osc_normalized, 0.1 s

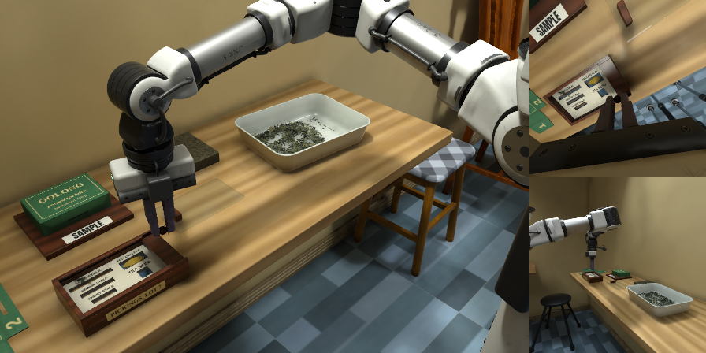R 528 424 884, 0 0 -100, -2 -100 0, 13. Base. Camera -69 535 1375, 74 -36 -57, -44 -90 -1

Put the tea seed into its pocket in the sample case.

[-0.047, 0.076, -0.046, 0.005, 0.011, 0.039, 0.79, 0.000, 0.000, 0.000]
